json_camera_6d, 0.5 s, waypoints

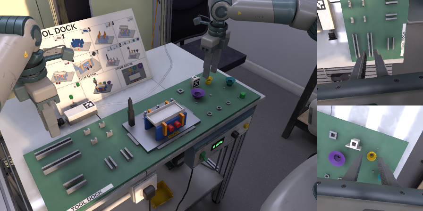R 209 -136 1016, -2 76 65, 68 -46 57, 46. L -277 60 647, -2 76 65, 66 50 -56, 22. Base. Camera 1485, 2 -76 -65
{"right": {"position": [0.209, -0.136, 1.016], "rotation": [-0.733, -0.451, 0.510, 0.680, -0.465, 0.567], "gripper": 0.046}, "left": {"position": [-0.277, 0.060, 0.647], "rotation": [0.748, -0.424, 0.512, 0.664, 0.496, -0.560], "gripper": 0.022}, "base": [0.000, 0.000, 0.000]}

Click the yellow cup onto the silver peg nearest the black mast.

{"right": {"position": [0.210, -0.117, 1.038], "rotation": [-0.740, -0.445, 0.505, 0.673, -0.470, 0.571], "gripper": 0.046}, "left": {"position": [-0.277, 0.060, 0.647], "rotation": [0.748, -0.424, 0.511, 0.664, 0.496, -0.560], "gripper": 0.022}, "base": [0.000, 0.000, 0.000]}
